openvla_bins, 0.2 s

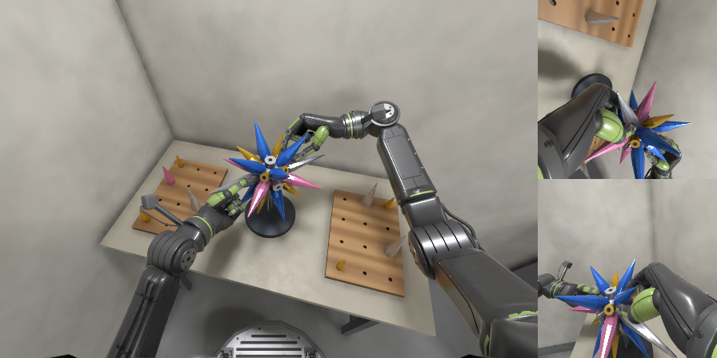R 50 -66 579, -67 73 14, -72 -69 11, 12, tips 17 26 125, 16 61 124, 6 45 62, -10 43 56, -22 41 51. L -65 11 583, 70 -65 28, 22 -18 -96, 9, tips 14 -31 124, 15 -66 125, 6 -45 62, -10 -43 56, -22 -41 51. Base. Head 0 52. Camera 1417, 0 -61 -79

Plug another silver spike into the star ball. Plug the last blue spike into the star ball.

131 125 126 128 128 128 0 128 108 136 125 144 134 128 128 128 128 128 128 128 128 128 125 129 127 128 128 128 0 125 146 135 125 109 136 128 128 128 128 128 128 128 128 128 128 128 128 128 128
